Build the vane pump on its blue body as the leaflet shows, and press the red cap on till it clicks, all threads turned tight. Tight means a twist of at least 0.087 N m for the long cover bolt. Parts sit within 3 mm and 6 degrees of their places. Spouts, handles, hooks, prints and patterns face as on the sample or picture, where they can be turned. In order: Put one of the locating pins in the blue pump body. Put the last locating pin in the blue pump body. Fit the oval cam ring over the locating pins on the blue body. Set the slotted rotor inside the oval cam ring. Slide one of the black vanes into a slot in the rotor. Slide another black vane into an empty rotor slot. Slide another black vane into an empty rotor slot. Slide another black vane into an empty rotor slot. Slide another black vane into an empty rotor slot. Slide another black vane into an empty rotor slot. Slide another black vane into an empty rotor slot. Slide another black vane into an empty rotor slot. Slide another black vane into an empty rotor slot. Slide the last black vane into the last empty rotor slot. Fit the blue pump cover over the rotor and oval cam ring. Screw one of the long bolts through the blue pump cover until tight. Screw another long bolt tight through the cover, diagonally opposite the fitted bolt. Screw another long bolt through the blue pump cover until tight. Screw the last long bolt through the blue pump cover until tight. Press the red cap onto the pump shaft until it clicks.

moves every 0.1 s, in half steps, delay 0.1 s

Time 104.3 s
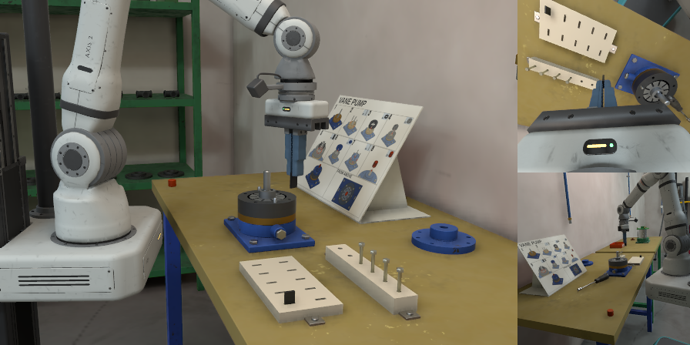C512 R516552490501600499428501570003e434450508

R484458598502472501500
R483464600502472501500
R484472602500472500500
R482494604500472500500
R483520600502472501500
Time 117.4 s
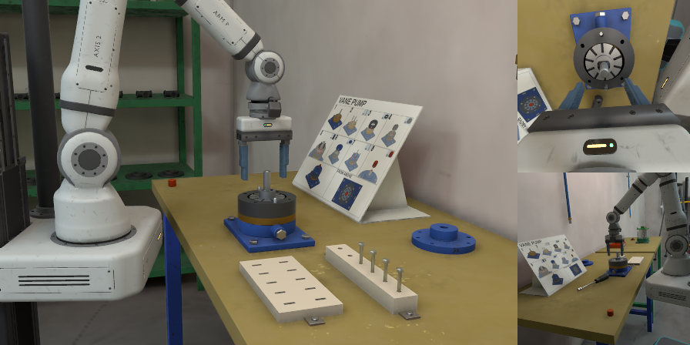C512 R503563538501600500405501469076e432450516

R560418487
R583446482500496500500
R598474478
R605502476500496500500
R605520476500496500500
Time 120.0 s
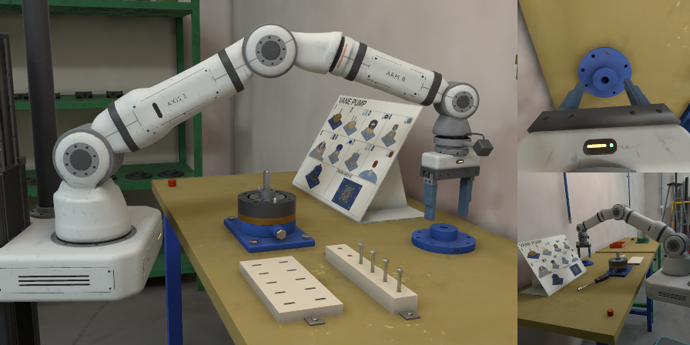C512 R595580517501600500409501458076e504499514

R499534502
R499538502500498500500
R497534500
R499524502
R500512500
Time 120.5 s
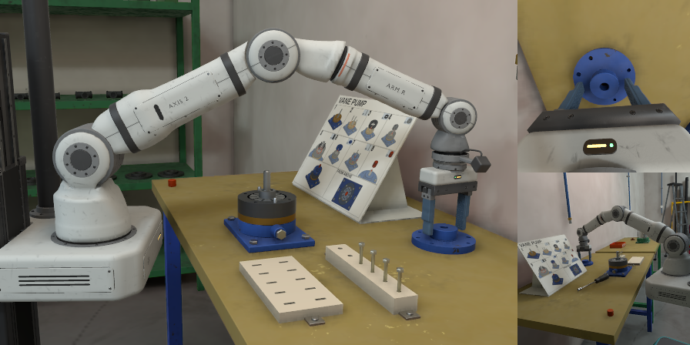C512 R594589517501600500409501458076e505501514

R500504500
hold
hold
R500500500500500500460
R498500499500500500460
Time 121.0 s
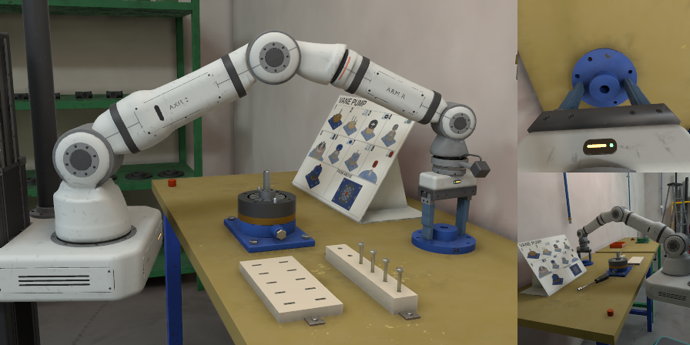C512 R594590517501600500409501458076e506502514

R498500499500500500460
R500498500500500500460
R500500500500500500460
R502500501500500500460
R500500500500500500490
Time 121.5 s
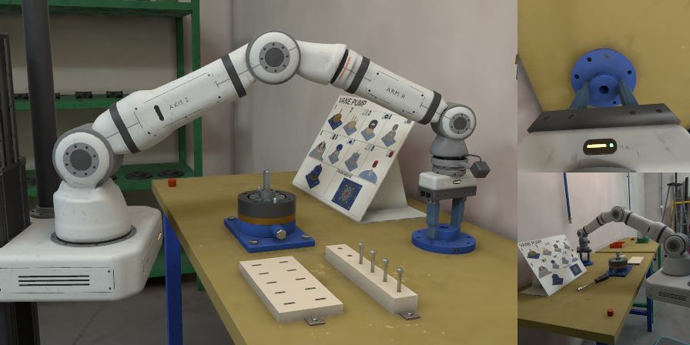C512 R594590517501600500409501458050e506502514

R500500500500500500490
R500500500500500500490
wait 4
R500482500
R499462502
R490428503498504499500
R475406504500510497500
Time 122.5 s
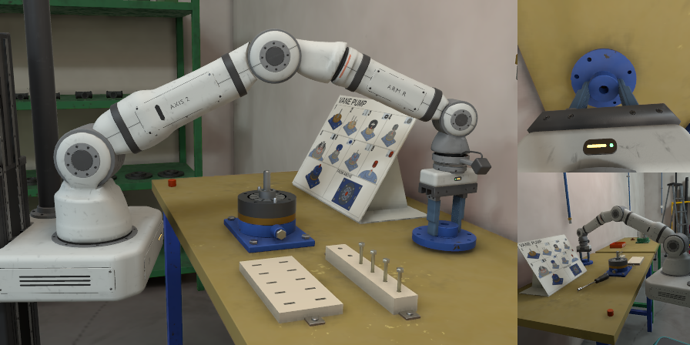C512 R594589517500600500409500458050e505501514

R447404508500522497500
R422422511500532500500
R406440515500536500500
R403452513500538500500
R403456513500540500500
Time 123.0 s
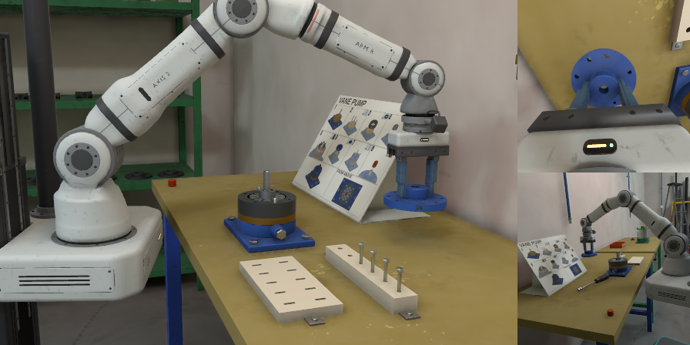C512 R579570520501600500402501479050e490481515

R403456513500540500500
R402456514502538501500
R403456513502538501500
R405456514500538500500
R405456514500538500500
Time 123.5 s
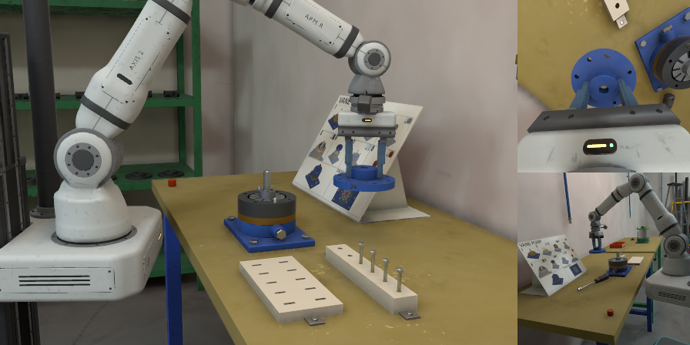C512 R554561523501600501401501515050e468463516

R405456514500540500500
R405456514500540500500
R403456513500538500500
R403458513502538501500
R405460514502538501500
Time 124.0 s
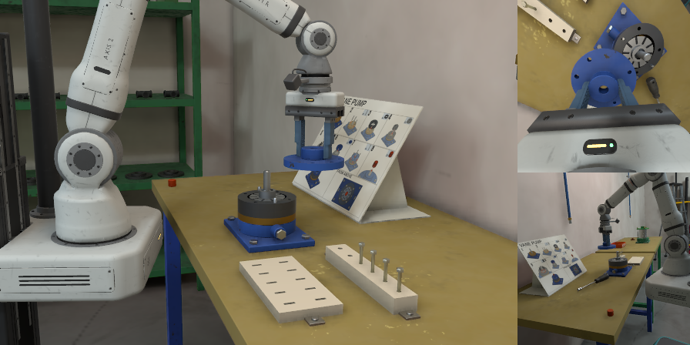C512 R526551527502600500415501553050e444452515

R409464515500538500500
R422486511500532500500
R440510507500524500500
R466526505499514502500
R488526503499506502500
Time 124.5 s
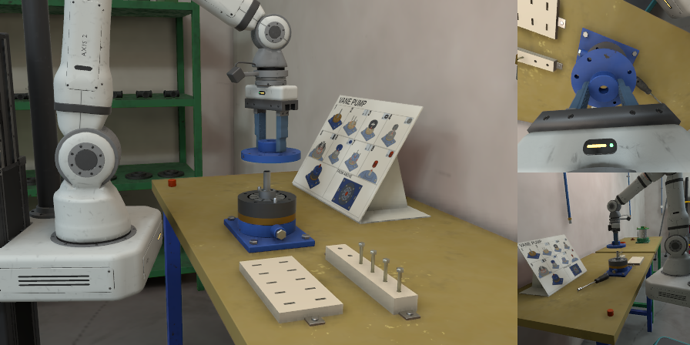C512 R505549530502600500433501575050e423449513

R497512500
R498498499
hold
hold
R500496500
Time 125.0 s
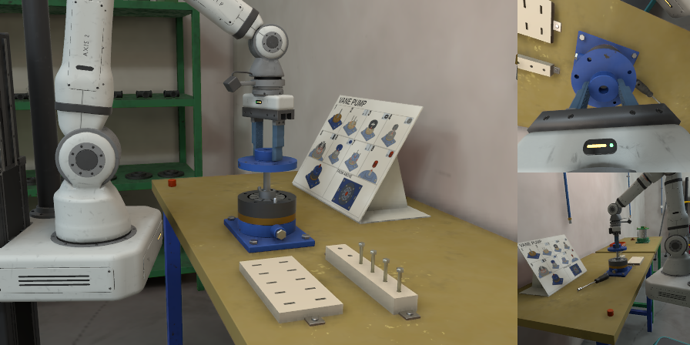C512 R504553530501600500434501576050e424449513

R497500500503500500500
R496506499
R498508499
R500512500
R500514500
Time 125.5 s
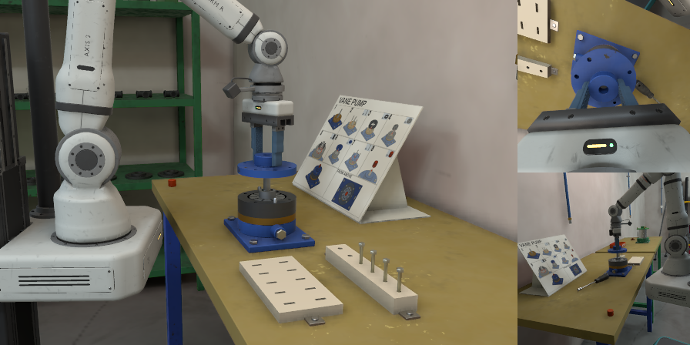C512 R504556530501600501434500576050e425449513

R497516500
R498518499
R498518499
R498518499
R497518500
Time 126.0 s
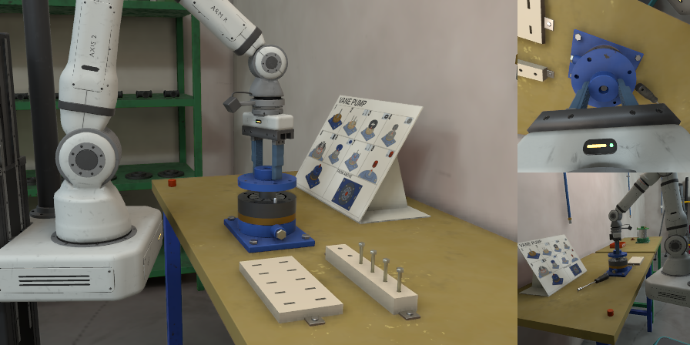C512 R504563530501600501434500576050e430449514

R499518502
R500514500
R498508499
R498502499
hold
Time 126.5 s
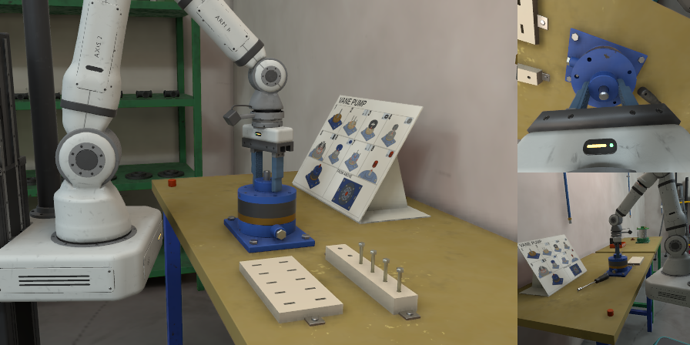C512 R504569530501600501435500576050e434450515

hold
R499502502500502500510
hold
hold
R498500499
R498498499
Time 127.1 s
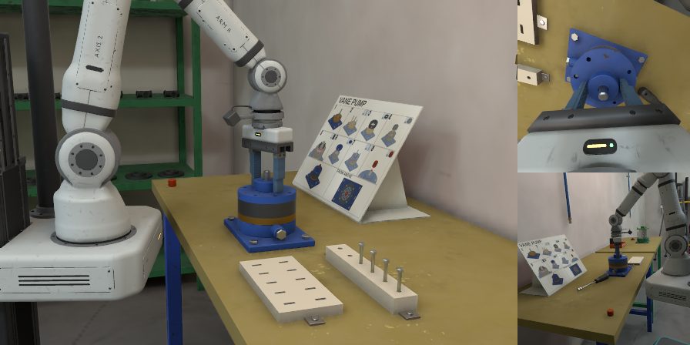C512 R504569530502600501435500576060e434450515

R500484500
R501466498
R502444494500498500500
R507430488500496500500
R520434473499490502500
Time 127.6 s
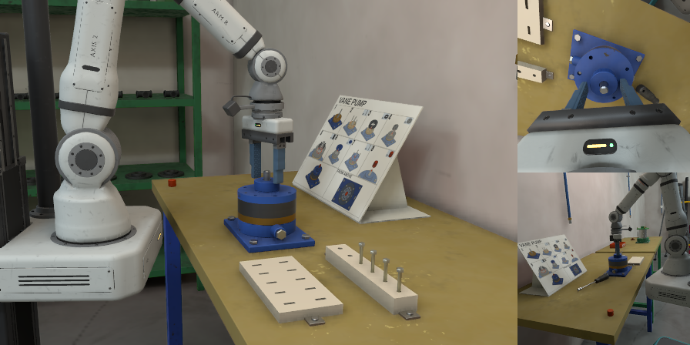C512 R504563530502600501434500576060e430449514

R535450453499484502500
R549478431500478500500
R555502419500474500500
R559516414500472500500
R562522414498472499500
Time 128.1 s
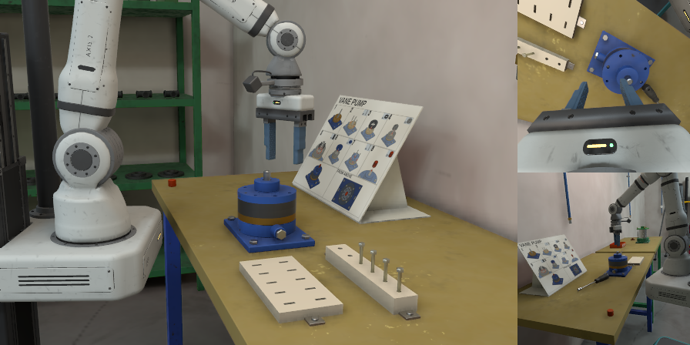C512 R514552516501600501423500564060e432449512

R560522413498472499500
R559522414498472499500
R560522413498472499500
R560522413498472499500
R559524414498472499500
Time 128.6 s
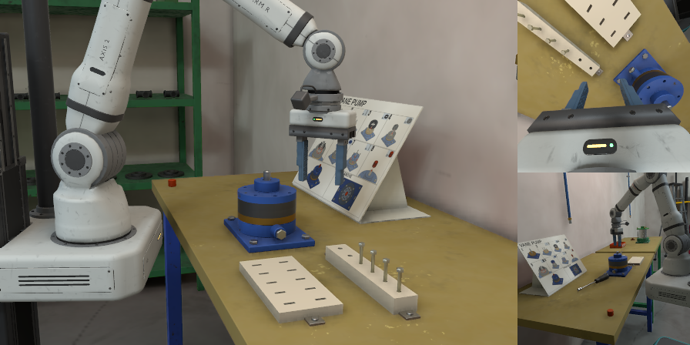C512 R530558492501600501409500542060e450454506

R558530419498474499500
R547544433498478499500
R533556452498484499500
R518550476498492499500
R507538490
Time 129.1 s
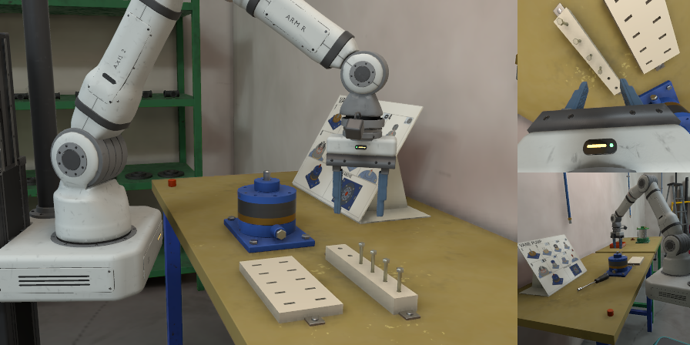C512 R544568473501600500402501521060e466463497

R501520498
hold
hold
hold
R500512500500500500460
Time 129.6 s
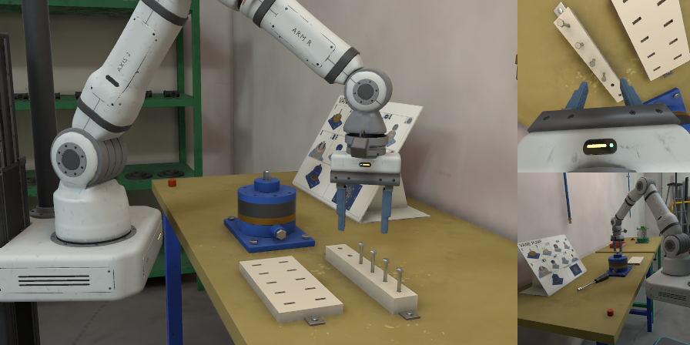C512 R544573472501600500402501521060e469464495

R499526502
R499532502
R500528500
R500514500
R500504500
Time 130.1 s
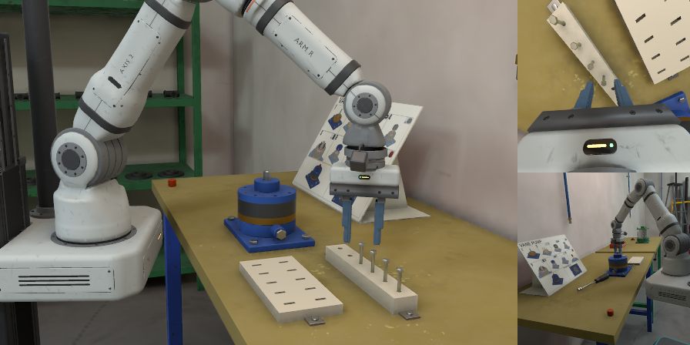C512 R544579472501600500402501521034e471466495

hold
hold
R500500500500500500480
hold
hold
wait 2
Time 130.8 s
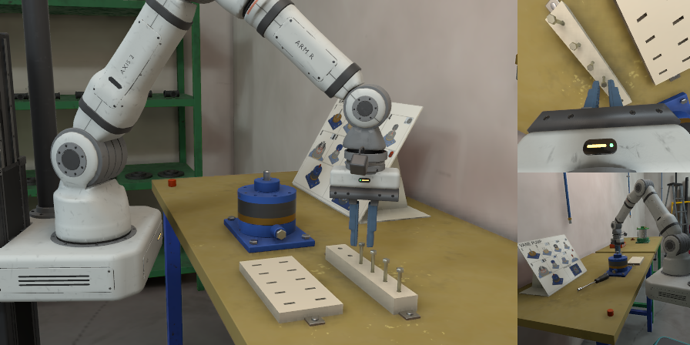C512 R544580472501600500402501521015e472467494

hold
hold
hold
R500484500
R499464502
R494442505500496500500
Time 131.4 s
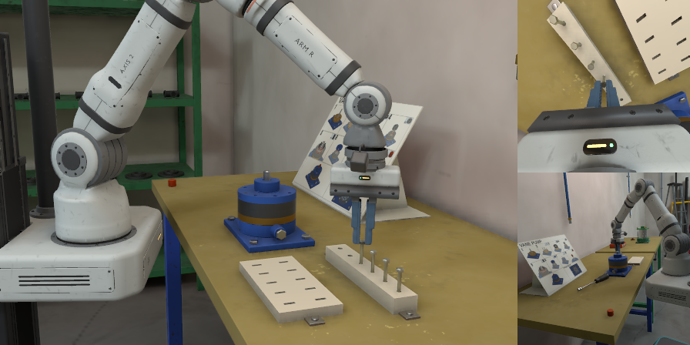C512 R545578472501600500402501521009e471466495

R488428513500492500500
R471430536500484500500
R454440558500474500500
R441454573500466500500
R436466579502464501500
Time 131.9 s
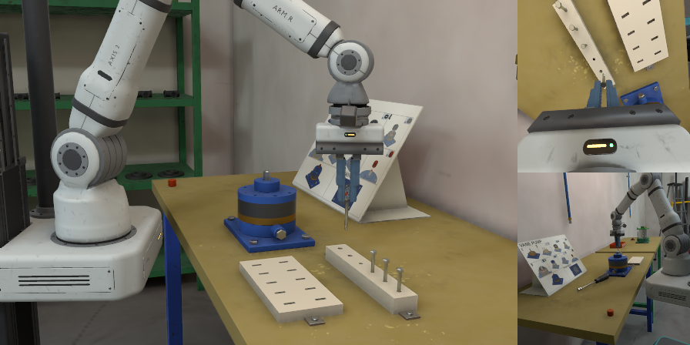C512 R537561481502600500400502505009e459458500

R435470581500462503500
R435470581500462503500
R435470581502462501500
R435470581502462501500
R435470581502462501500
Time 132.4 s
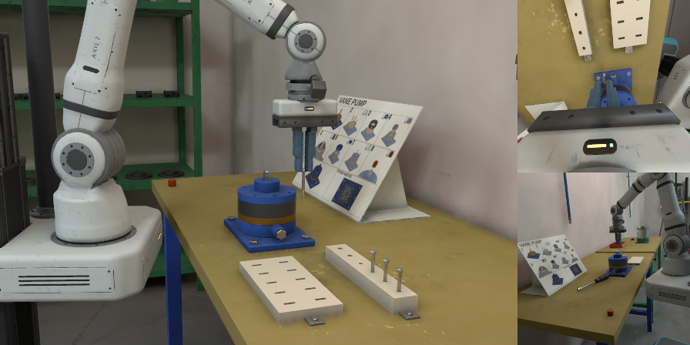C512 R519553503501600500404501470009e439451509

R435470581502462501500
R435470581502462501500
R436472579502462501500
R437480578503464500500
R441496573502466501500
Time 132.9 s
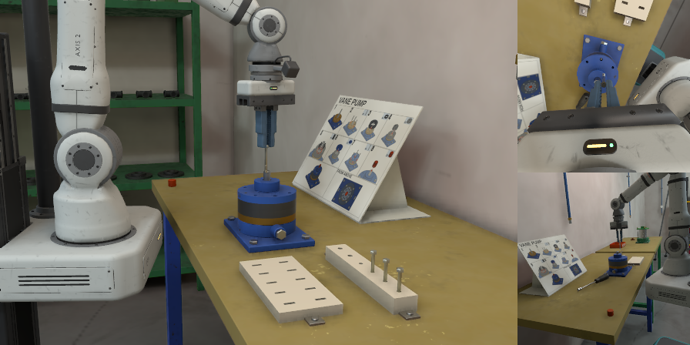C512 R502545525501600500421501439009e419448512

R455524557500474500500
R471550539500482500500
R484552521
R494540508502496501500
R499522502
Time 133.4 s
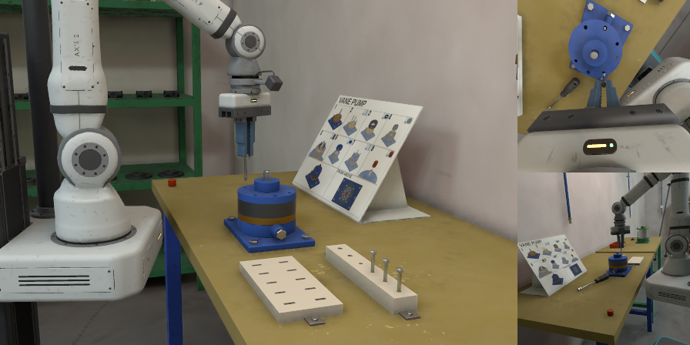C512 R493554536501600500433501426009e415448511

hold
hold
hold
R502500501
R502504501
R500512500
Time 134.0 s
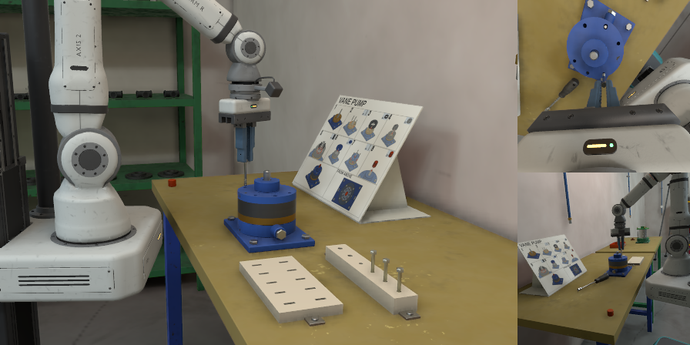C512 R493556536500600501433501425009e417448511

R498522499
R500530500
R500536500
R500538500
R500536500
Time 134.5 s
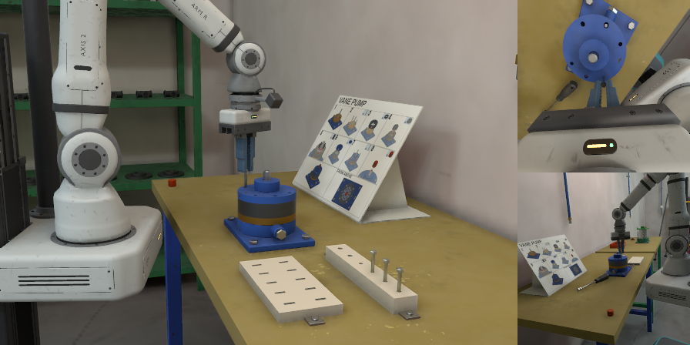C512 R493562536500600501433501425009e421448513

R500530500
R500522500
hold
R500504500
hold
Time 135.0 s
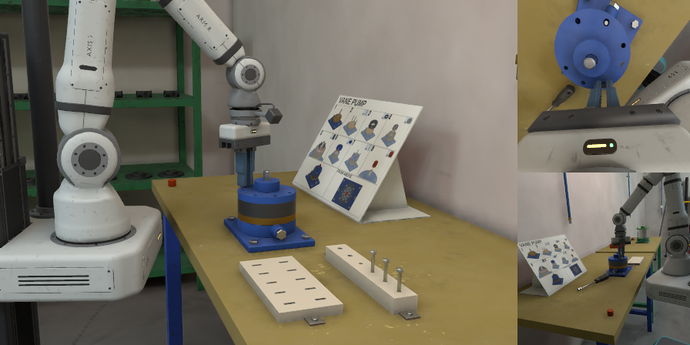C512 R493569536500600501433501425009e426449514

hold
R500504500500528500500
R500504500500556500500
R500504500500582500500
R500504500500600500500
R500504500500608500500
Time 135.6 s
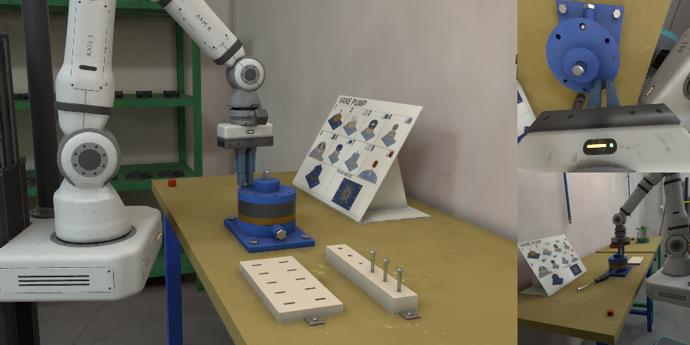C512 R493569536501600501407501463009e426449514

R500504500500608500500
R500504500500608500500
R500504500499610502500
R500504500499610502500
R500504500500610500500
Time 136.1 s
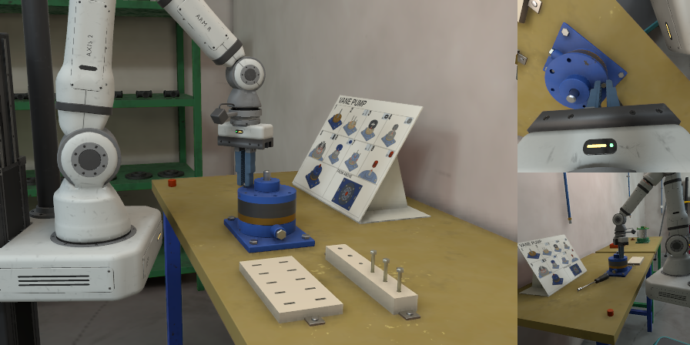C512 R493569536501600501418500558009e426449514

R500504500500608500500
R499504502500608500500
R499504502500610500500
R499504502502610501500
R499504502502610501500
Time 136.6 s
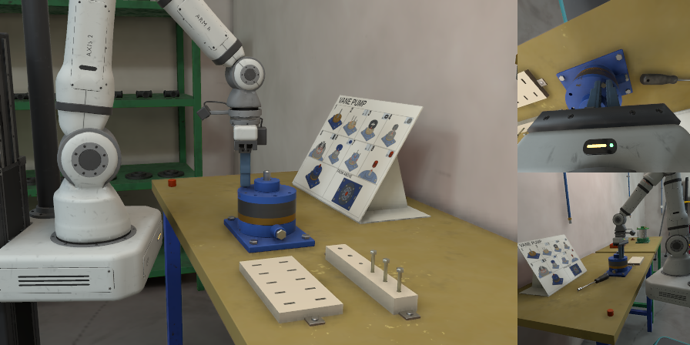C512 R493569536501600500504500600009e425449514

R499504502502610501500
R499504502502608501500
R499502502500608500500
R499502502500610500500
R499502502502610501500
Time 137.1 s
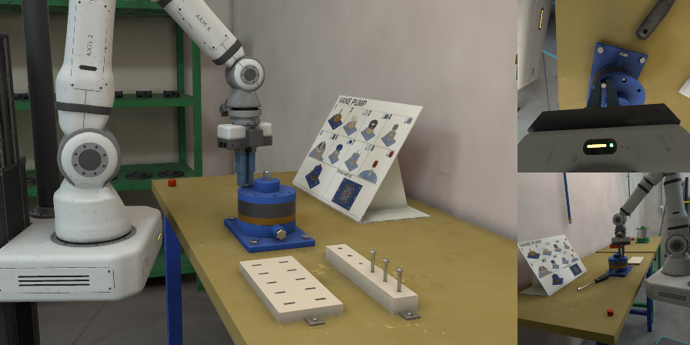C512 R493569536501600500586499550009e425449514

R499502502502610501500
R500502503502610501500
R500502503500610500500
R500502503500608500500
R500502503502608501500
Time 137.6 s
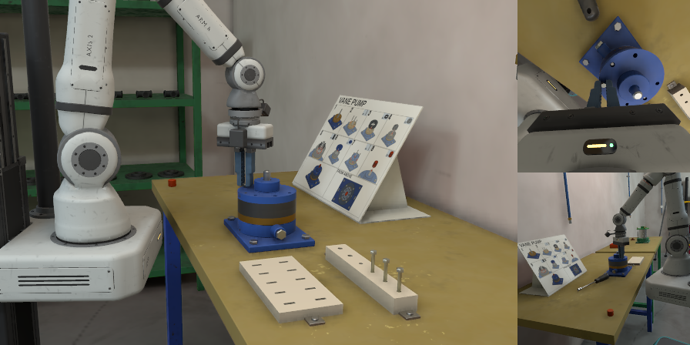C512 R493569536501600500589499454009e426449514

R500502503502602501500
R500502503500566500500
hold
hold
hold
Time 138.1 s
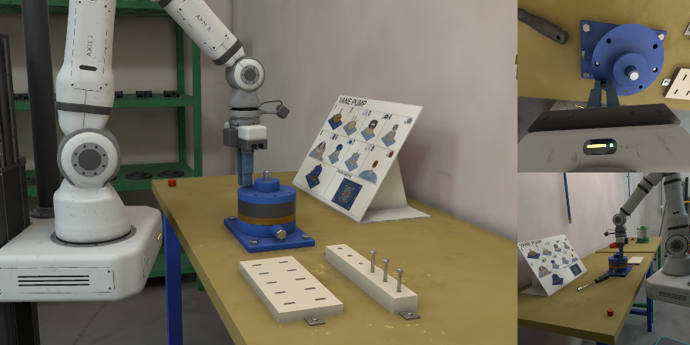C512 R493569536501600500549500413009e426449514

R502502501500502500510
R502500501500496500509
R502500501500472500500
R500498500502444501500
R500498500502418501500
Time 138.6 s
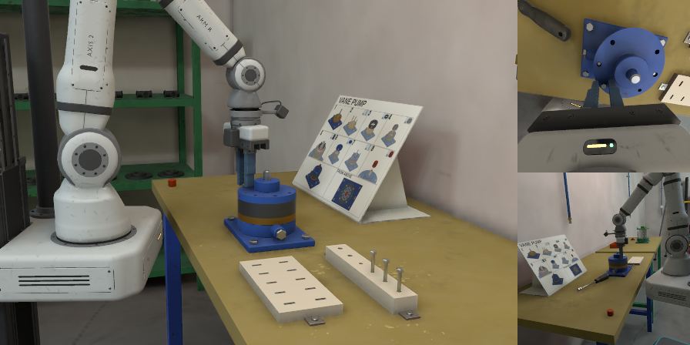C512 R493569536501600500560500420018e426449514

R500500500500400500500
R498500499501390498500
R498500499501388498500
R500500500500388500500
R502500501500388500500
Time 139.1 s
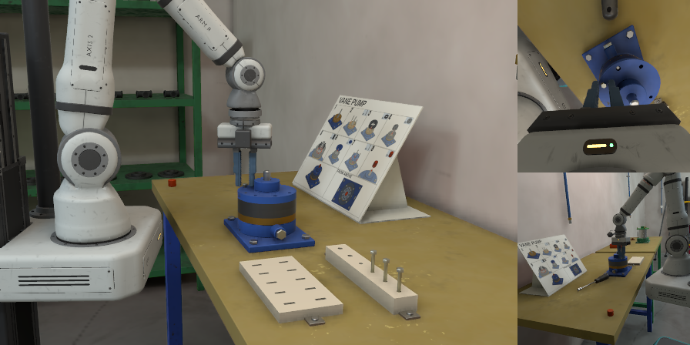C512 R493569536501600501600499503018e426449514

R500500500500388500500
R498500499500388500500
R500500500500388500500
R502500501500388500500
R500500500500388500500
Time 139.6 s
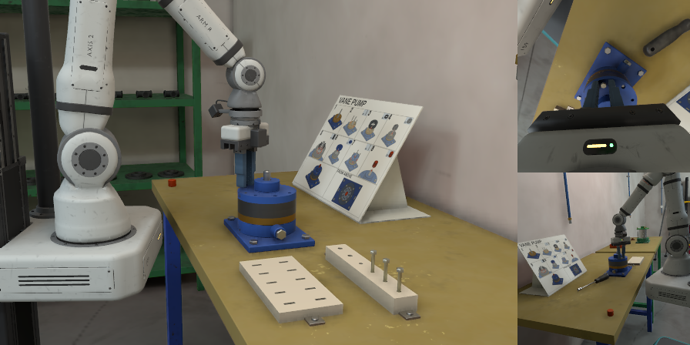C512 R493569536501600501548499588018e426449514

R498500499500388500500
R500500500500388500500
R500498500501388498500
R500498500500388500500
R500500500500388500500
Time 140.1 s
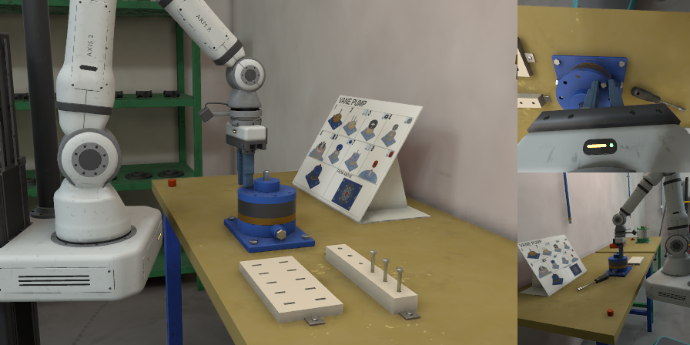C512 R493569536501600501449500586018e426449514

R502500501500388500500
R500500500500388500500
R498500499500388500500
R500500500500388500500
R500500500500388500500
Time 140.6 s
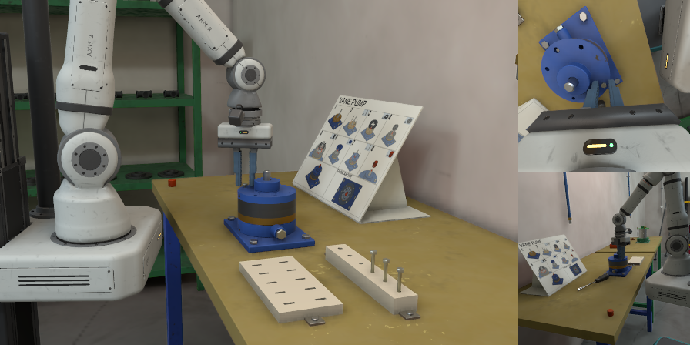C512 R493569536501600500400501499018e426449514

R500500500501388498500
R500500500501388498500
R500500500500396500500
R500500500500434500500
R500500500500476500500
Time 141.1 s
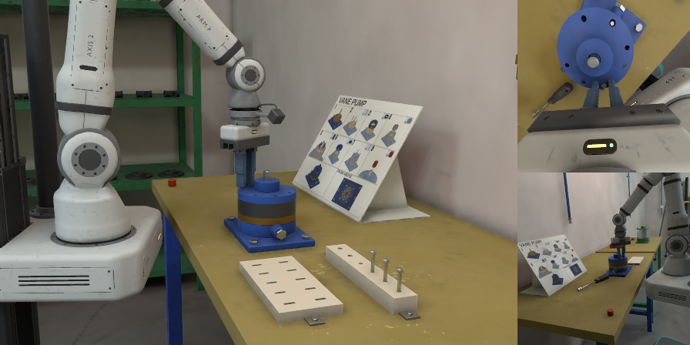C512 R493569536501600501445501417018e426449514

hold
hold
R500500500500500500482
hold
hold
hold
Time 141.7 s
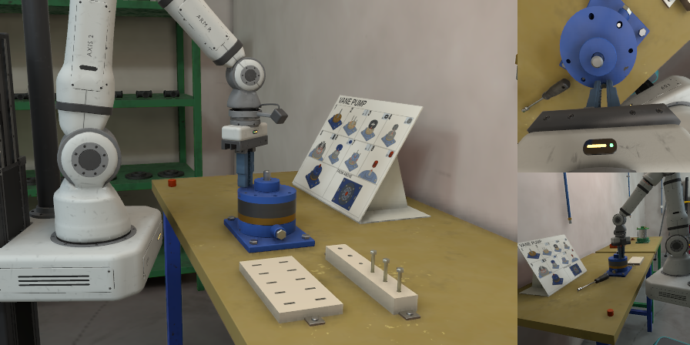C512 R493569536501600501449501414009e426449514

R500498500500506500500
R500498500500528500500
R500498500500556500500
R500498500500584500500
R500498500500602500500
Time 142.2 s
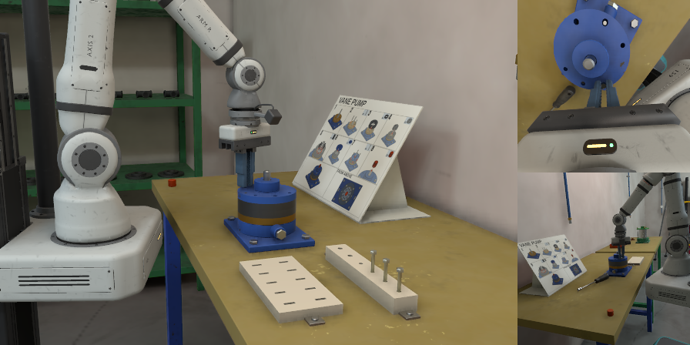C512 R493569536501600501432501427009e426449514

R500498500500610500500
R500498500500612500500
R500498500500612500500
R500498500500612500500
R500498500500612500500
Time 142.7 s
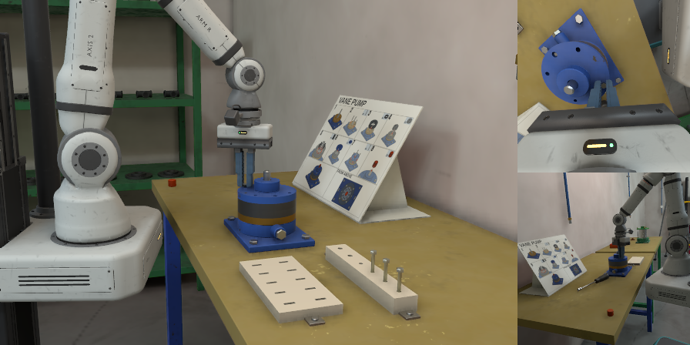C512 R493569536501600501404501528009e426449514

R500498500500612500500
R500498500500612500500
R500498500502612501500
R500498500502612501500
R500498500499612502500
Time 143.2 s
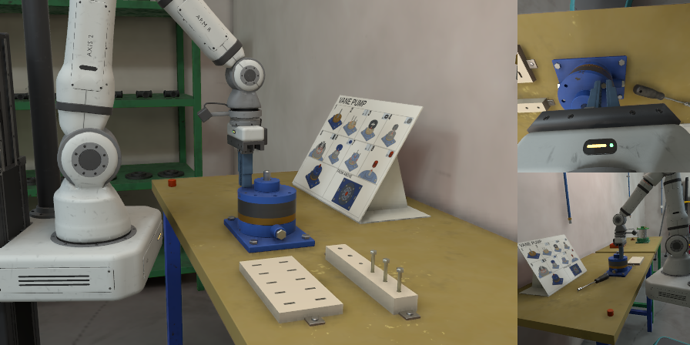C512 R493569536501600501475499597009e426449514

R500498500499610502500
R500498500500612500500
R500498500500612500500
R500498500500612500500
R500498500500612500500
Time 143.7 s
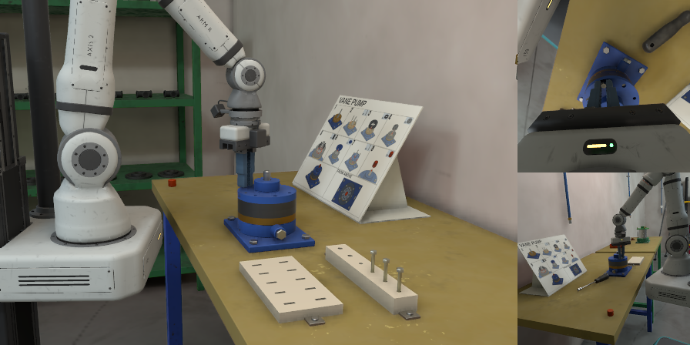C512 R493569536501600500571499571009e426449515

R500498500500612500500
R500498500500612500500
R500498500500612500500
R500498500500612500500
R500498500500612500500
